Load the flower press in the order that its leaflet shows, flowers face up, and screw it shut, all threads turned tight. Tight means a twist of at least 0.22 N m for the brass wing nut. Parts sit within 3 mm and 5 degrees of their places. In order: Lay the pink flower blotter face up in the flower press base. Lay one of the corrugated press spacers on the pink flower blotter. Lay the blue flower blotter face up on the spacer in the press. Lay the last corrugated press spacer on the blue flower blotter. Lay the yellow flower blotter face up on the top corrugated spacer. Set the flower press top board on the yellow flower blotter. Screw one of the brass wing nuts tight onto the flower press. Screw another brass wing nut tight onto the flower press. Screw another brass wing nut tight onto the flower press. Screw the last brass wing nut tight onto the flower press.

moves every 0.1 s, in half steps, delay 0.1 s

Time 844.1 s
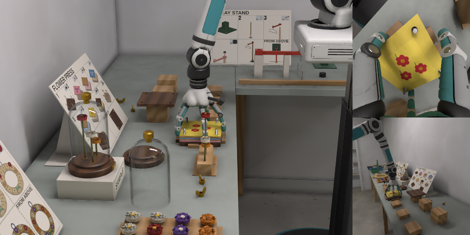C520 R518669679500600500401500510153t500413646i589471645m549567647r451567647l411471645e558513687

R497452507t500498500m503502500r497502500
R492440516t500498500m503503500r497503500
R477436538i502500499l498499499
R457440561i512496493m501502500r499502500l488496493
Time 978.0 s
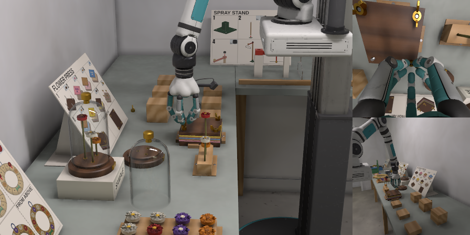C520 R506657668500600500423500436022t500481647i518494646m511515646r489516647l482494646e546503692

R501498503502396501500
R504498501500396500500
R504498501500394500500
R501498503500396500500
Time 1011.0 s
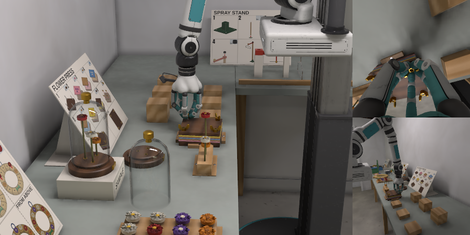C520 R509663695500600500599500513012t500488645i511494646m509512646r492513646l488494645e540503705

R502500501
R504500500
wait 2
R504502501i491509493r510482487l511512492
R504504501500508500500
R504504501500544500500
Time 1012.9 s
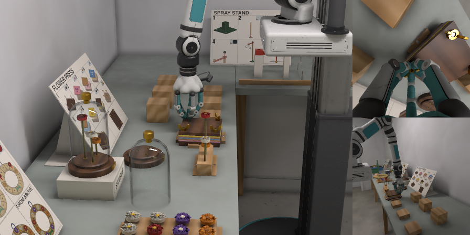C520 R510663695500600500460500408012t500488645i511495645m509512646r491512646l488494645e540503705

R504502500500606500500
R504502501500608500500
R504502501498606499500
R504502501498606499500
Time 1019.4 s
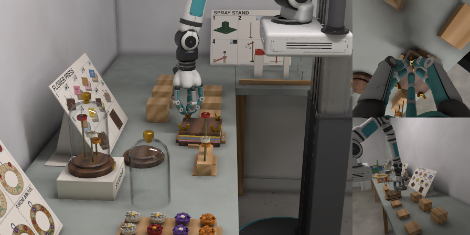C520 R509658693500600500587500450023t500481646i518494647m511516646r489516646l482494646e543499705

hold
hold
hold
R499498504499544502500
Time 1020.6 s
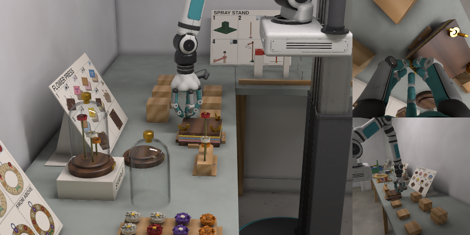C520 R508661695500600500464500407023t500481646i518494647m512516647r489516646l482494646e541502705

R504500506500604500500r499500500
R506498507500606500500t500499501
R506498507499606502500
R507498505499604502500
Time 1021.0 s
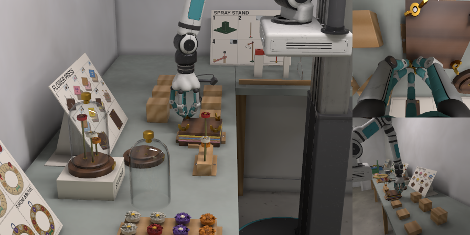C520 R509661696500600500408500461023t500480647i518494647m512516647r488516646l482494646e541502706

R507498503500604500500m498500499
R507498503498604499500
R506500500498604499500
R506498500500604500500m498499500
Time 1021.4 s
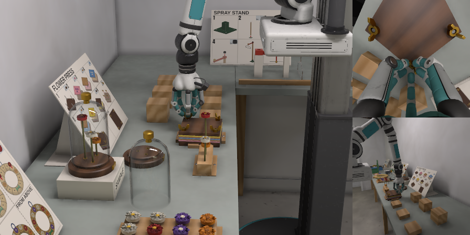C520 R510661696500600500407500538024t500480647i518494647m512516646r488516646l482494646e541501706

R507498498500604500500
R507498498499604502500m498499500
R505500498500602500500t500500499
R505500498500600500500
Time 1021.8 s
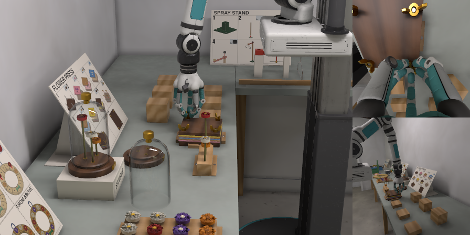C520 R511661695500600500461500592023t500480647i518494647m511516647r488516646l482494646e541501706

R503498497500600500500m498499499
R503498497500598500500
R503498499500570500500
R502498501499530502500
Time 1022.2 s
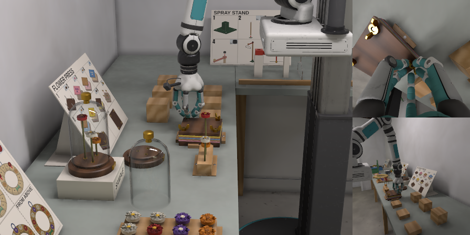C520 R511661694500600500532500595023t500480646i518494647m511516647r488516646l482494646e541501705

Rt500501500
hold
Rm499500499
R504490501500486500500t500501500
R503476503500466500500
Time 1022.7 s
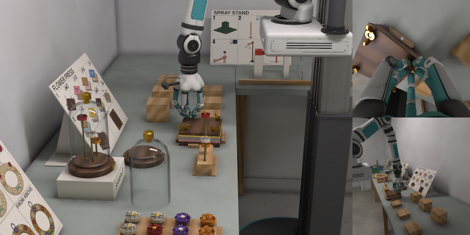C520 R511661694500600500539500592023t500481646i518494647m511516647r488516646l482494646e541501705

R499474502500440500500
R493482502500416500500t500499500m500499500
R493490502500402500500m501500500
R497496501500398500500m501500501
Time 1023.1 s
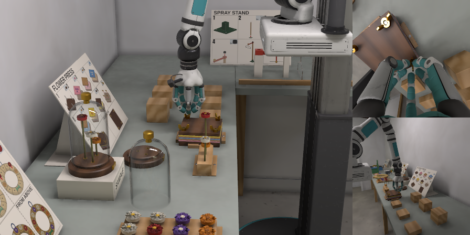C520 R510657694500600500496500600022t500481646i518494647m510515646r488516646l482494646e544498706

R501498503500396500500
R501498503500394500500
R502498501500396500500
R502498501500396500500
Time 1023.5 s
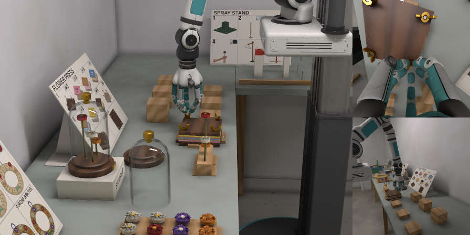C520 R510656695500600500426500567023t500480646i518494647m511516647r488516646l482494646e544498706

R502498501500394500500
R501498503500394500500
R503498503500396500500
R503498503500396500500
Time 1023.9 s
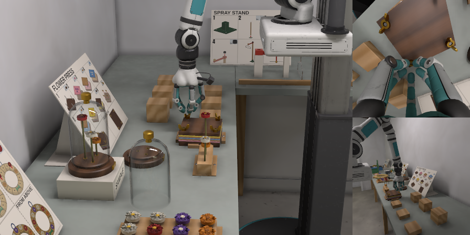C520 R510656694500600500400500494023t500480646i518494647m511516647r488516646l482494646e544498706

R502498501500394500500
R502498501500394500500
R502498501500396500500
R501498503499396502500
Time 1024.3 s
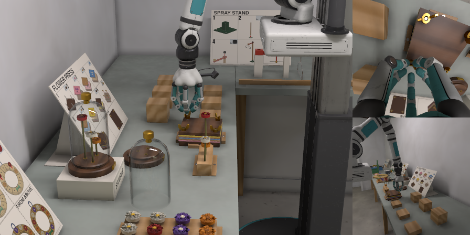C520 R510656694500600500435500424023t500480646i518494647m511516647r488516646l482494646e544498706

R501498503499394502500
R501498503500396500500
R499498504500398500500
R499498504500398500500
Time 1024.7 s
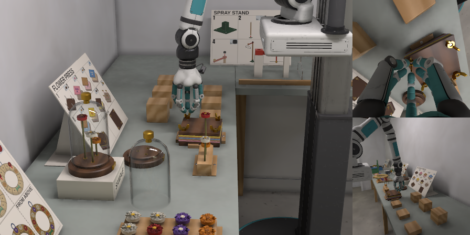C520 R510656695500600500509500400023t500480646i518494647m511516647r488516646l482494646e544498706

R497498501502398501500
R498500499502408501500
R500504500500426500500
R500512500500452500500
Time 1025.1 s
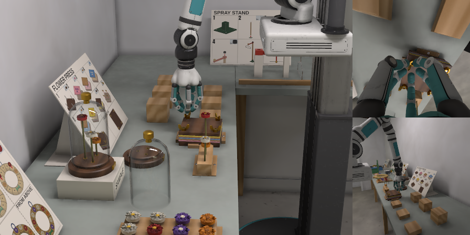C520 R508656694500600501574500433023t500480646i518494647m511516647r488516646l482494646e543499706

R502522501
R501522503499520502500
R502510505497566501500
R503500508498594499500
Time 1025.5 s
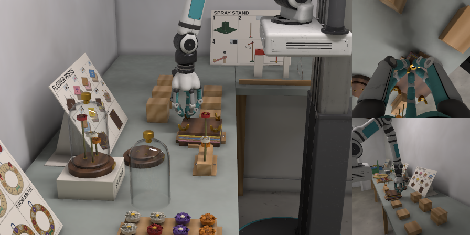C520 R508661694500600501583500445023t500480646i518494647m511516647r488516646l482494646e541502705

R503498508500604500500i501501500
R504498506500604500500r501499500
R507498505500604500500
R507498505500604500500i502502500r501498500
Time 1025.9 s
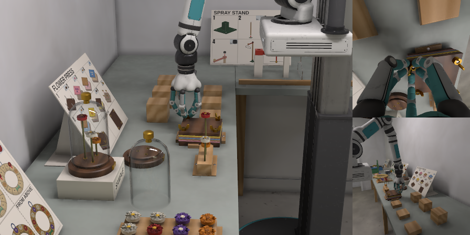C520 R509661695500600500523500403024t500480646i517493646m511516647r488517647l482494646e540502706

R507498503500604500500
R507498503500606500500r500497499
R508500501500604500500i502503501
R508500501500604500500r500497499
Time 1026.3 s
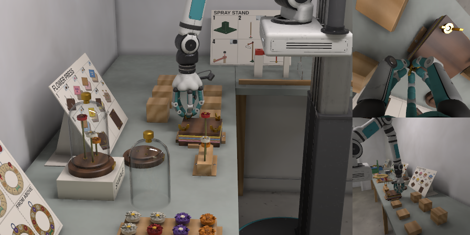C520 R510661696500600500446500416024t500480646i518493646m511516647r489517647l482494646e541502706

R508498501500604500500
R507498498499604502500
R507498498499604502500r501497499
R505498498498602499500
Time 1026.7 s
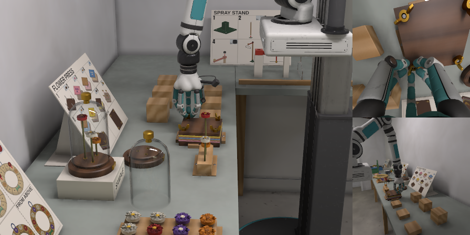C520 R511661696500600501402500479023t500480646i519495647m511516647r488516647l482494646e541501706

R503500497498600499500i500501500
R503500497500598500500
R503498497500600500500
R501498496500602500500i500500499
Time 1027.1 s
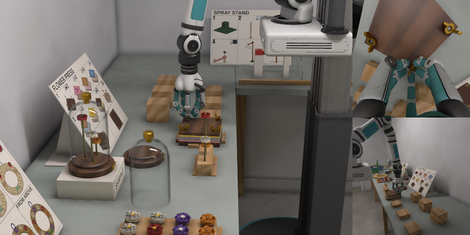C520 R511661695500600500415500552023t500480646i519495647m511516647r489516647l482494646e541501705

R500498496499604502500
R499498497499604502500
R499498497500604500500
R499498497498604499500i499501499r500497498
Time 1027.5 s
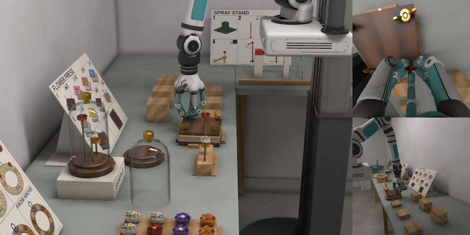C520 R511661694500600500477500597023t500480646i519494646m511516647r489516647l482494646e541502704

R498498499499592502500i499501500
R499498502499552502500i499501500r499497499
R502498501500516500500i499502500
hold
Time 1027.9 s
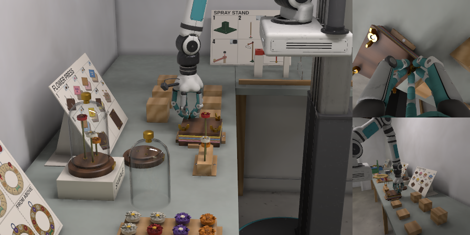C520 R510661693500600500538500593023t500480646i519493646m511516647r489515646l482494646e541502704

Ri499502500
hold
R502494501500494500500
R504482501500478500500r499498499
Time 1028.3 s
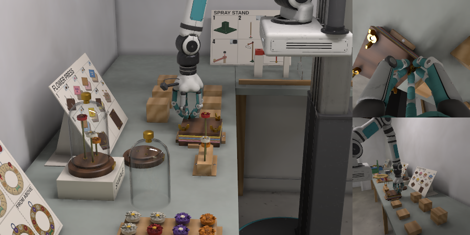C520 R510661693500600500538500592022t500480646i518494647m511516647r489515646l482494646e541502704

R503474503500454500500
R501478509500428500500
R498486512500408500500i500499500r500501501
R499494508500400500500r500502501
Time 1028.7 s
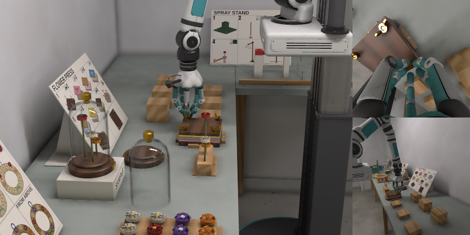C520 R510657694500600501505499600022t500480646i518495647m511516647r488513645l482494646e544499705

R500498504500396500500
R501498503500396500500
R502498501500396500500
R502498501500394500500
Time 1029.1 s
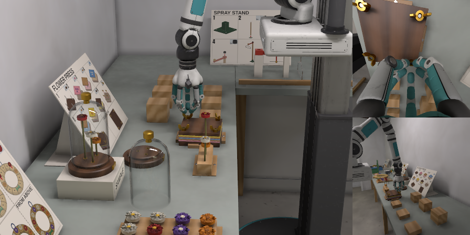C520 R510657694500600500434500575023t500480646i518494647m511516647r488515646l482494646e544498706

R501498503500394500500
R501498503500396500500
R504498501500396500500
R504498501500396500500
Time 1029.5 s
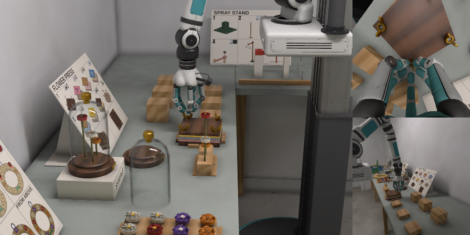C520 R510657694500600500400500504023t500480646i518494647m511516647r488515646l482494646e544498706

R501498503500396500500
R501498503500396500500
R502498501500394500500
R502498501500394500500
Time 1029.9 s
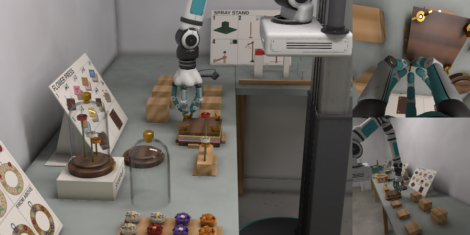C520 R510657695500600500427500432023t500480646i518494647m511516647r488515646l482494646e544498706

R502498501500396500500
R503498503502396501500
R503498503502396501500
R502498501500396500500
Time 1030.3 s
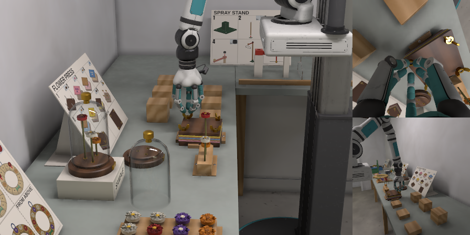C520 R510657695500600500498500400023t500480646i518494647m511516647r488515646l482494646e544498706

R502498501500394500500
R502498501500394500500
R501498498500396500500
R501498496500396500500
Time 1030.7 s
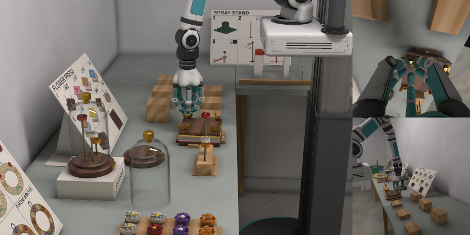C520 R510657694500600501571500429023t500480646i518494647m511516647r488515646l482494646e544498706

R506500496500398500500
R507502498500414500500
R506504500500436500500
R504514501498464499500
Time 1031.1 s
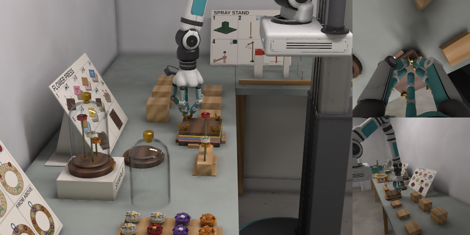C520 R510657693500600501600500495023t500480646i518494647m511516647r488515646l482494646e544499705

R502526501
R502520501
hold
hold
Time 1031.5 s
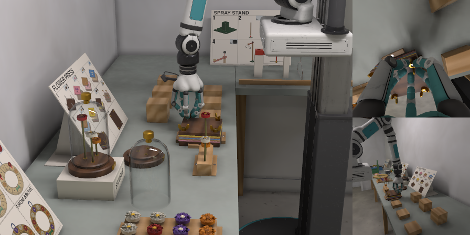C520 R510661693501600500599499511023t500480646i518494647m511516647r488515646l482494646e541502704

R499496502499542502500
R497498501499586502500
R497498501500602500500
R497498501500602500500
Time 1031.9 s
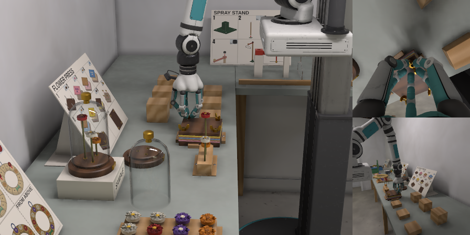C520 R510661693500600500598500479023t500480646i518494647m512516647r488515646l482494646e541502704

R497498503500604500500
R496498505500606500500t500501500m499500499
R498498506500606500500
R500498506500606500500
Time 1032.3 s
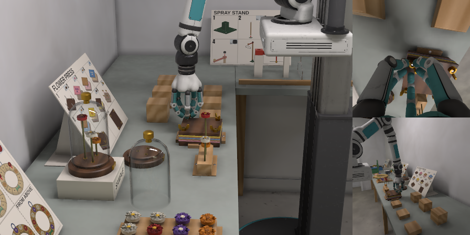C520 R509661693500600500554500416023t500480646i518494647m512516647r488515646l482494646e541502705

R502498507500608500500
R502498507500608500500
R503498508500606500500
R503500508500606500500m499500500
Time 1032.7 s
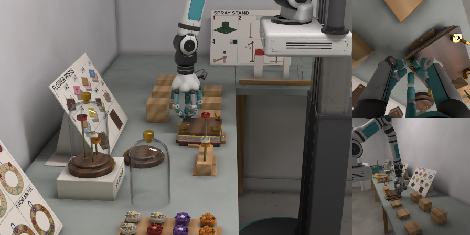C520 R508661694500600500476500403023t500481647i518494647m512516646r488515646l482494646e540502705

R504498506499606502500
R504498506499604502500
R507498505498602499500
R507498505498602499500
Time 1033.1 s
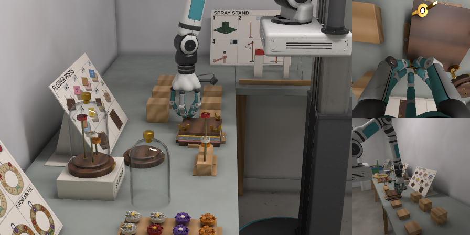C520 R508661695500600501414500450023t500481646i518494647m512516647r488515646l482494646e540502706

R505498504500602500500
R506500502500602500500m499499500
R508500501499602502500
R508498501499602502500
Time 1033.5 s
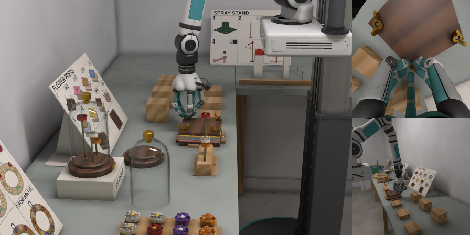C520 R509661696500600500403500525023t500481646i518494647m512516647r488515646l482494646e540502706

R507498498500602500500t500499501
R507498498500602500500
R504498500500586500500m498499499
R504500501498546499500
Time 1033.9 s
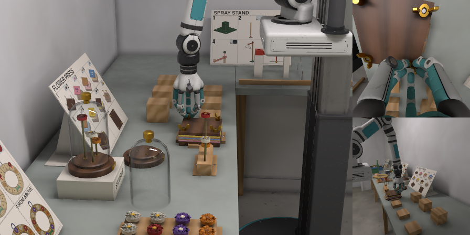C520 R511661696500600501448500586023t500481647i518494647m512516647r488515646l482494646e541502706

hold
R502498501500502500500m498499499
hold
Rt500500499m498499499
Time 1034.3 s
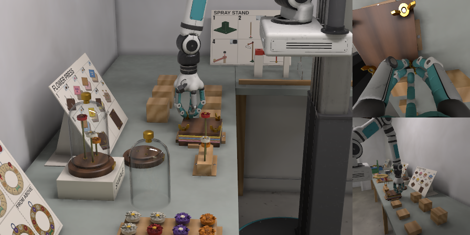C520 R511661695500600500467500594023t500481647i518494647m512516647r488515646l482494646e541502706

R503494503499492502500
R502482505499474502500
R499476502500452500500
R497480497500424500500
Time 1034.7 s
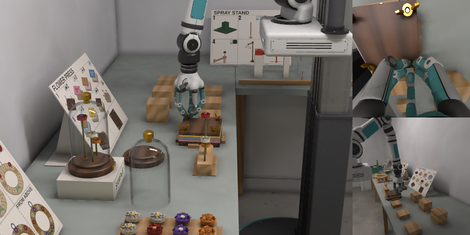C520 R511660696500600500459500591022t500481646i518494647m511515647r488515646l482494646e542500706

R494486493500404500500m501500500
R497494497500396500500
R500498500500396500500
R501498503500396500500
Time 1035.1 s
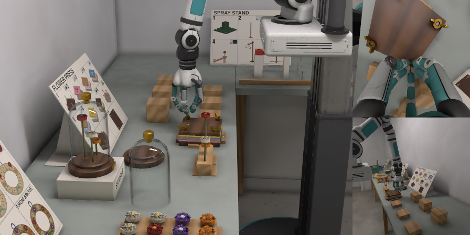C520 R510657694500600500411500545022t500481646i518494647m511515646r488515646l482494646e544499706

R503498503500396500500
R503498503500396500500
R501498503500396500500
R502498501500396500500
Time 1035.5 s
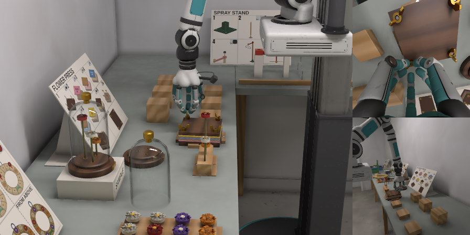C520 R510657695500600500405500469022t500481646i518494647m511515646r488515646l482494646e543499706

R502498501500396500500
R502498501499396502500
R501498503499396502500
R503498503502396501500
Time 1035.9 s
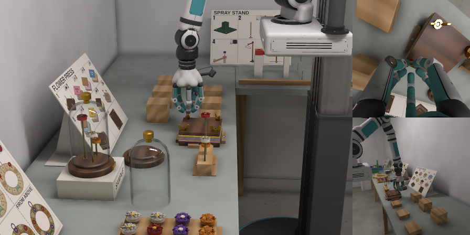C520 R510657694500600500456500410022t500481646i518494647m511515646r488515646l482494646e543499706

R504498501502394501500
R506498502500396500500
R507498505500396500500
R507498505500396500500
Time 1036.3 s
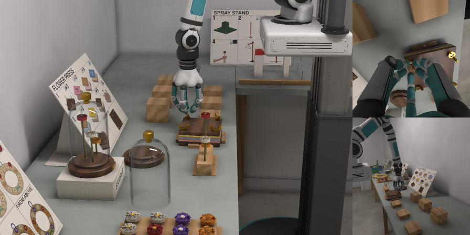C520 R510657695500600500533500406022t500481646i518494647m511515646r488515646l482494646e544499706

R504500506500404500500
R504502506500422500500
R502508505500448500500
R503520503500476500500
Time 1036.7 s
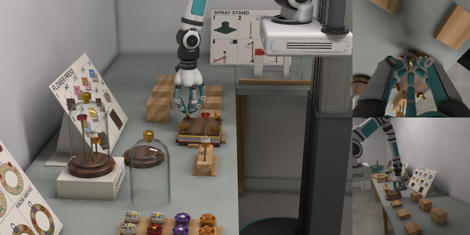C520 R511657695500600500587500450022t500481646i518494647m511515646r488515646l482494646e543499707

R502524501500510500500
R503514499499556502500
R505502498499588502500
R505498498500600500500
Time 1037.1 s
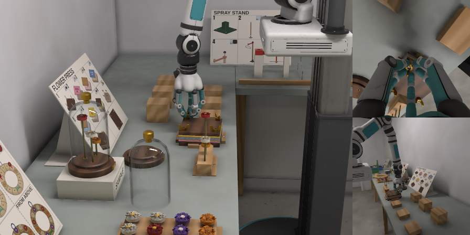C520 R511662695500600500582500443022t500481646i518494647m511515646r489516646l482494646e541502706

R503498497500602500500
R503498497500602500500t500501500
R501498496498602499500
R501498498498602499500
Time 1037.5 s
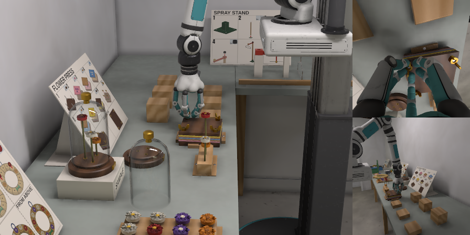C520 R511661694500600501520501402023t500480647i518494647m511515646r489516646l482494646e541502705

R501498498500602500500
R499498497500602500500t500501500
R498500499500602500500
R498500499500602500500
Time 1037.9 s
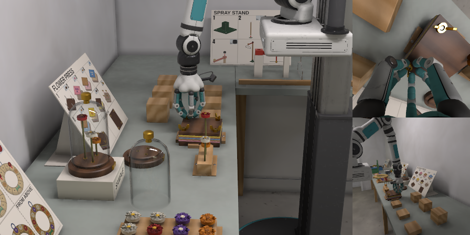C520 R511661693500600500445500416023t500480647i518494647m511515646r489516646l482494646e541502704

R498498499499602502500t500501500
R497498501499602502500r498498501
R497498503500602500500
R496498505500604500500r498498500
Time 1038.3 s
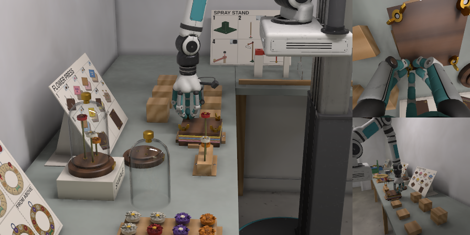C520 R510662693500600500402500479023t500481647i518494647m511515646r489517647l482494646e541502704

R496500505500606500500
R498500506498606499500
R500498506497606501500t500501499
R502498507499608502500
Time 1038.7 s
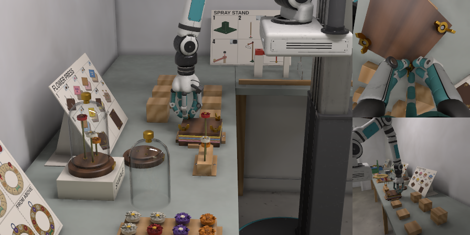C520 R508662694500600500416500555022t500481647i518494647m511515646r489516647l482494646e540503705

R502498507500608500500
R502498507500606500500
R503500508500606500500
R504498506500578500500
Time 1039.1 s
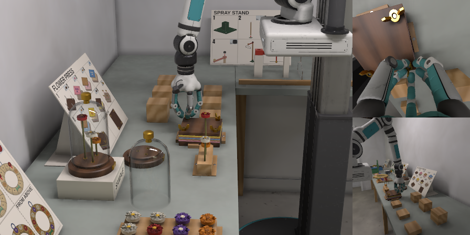C520 R508662695500600500483500598022t500481647i518494647m511515646r489515647l482494646e540503706

R503498503500536500500
Rt500501499r498499500
hold
hold
